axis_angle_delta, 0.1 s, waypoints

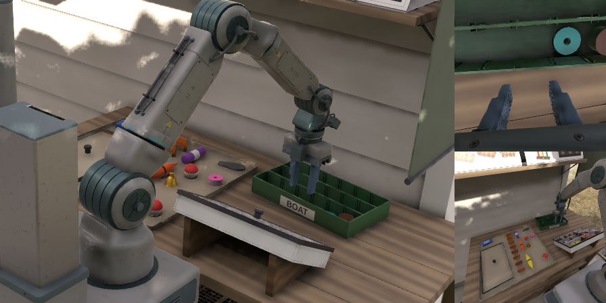R 580 -117 95, 0 0 -100, -13 -99 0, 42. Base. Camera -867 -868 895, 76 51 -41, 58 -81 7

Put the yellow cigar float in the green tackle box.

position: -1.9 3.8 0.0; rotation: 0.08 0.31 -0.95 1.2
base: 0.0 0.0 0.0
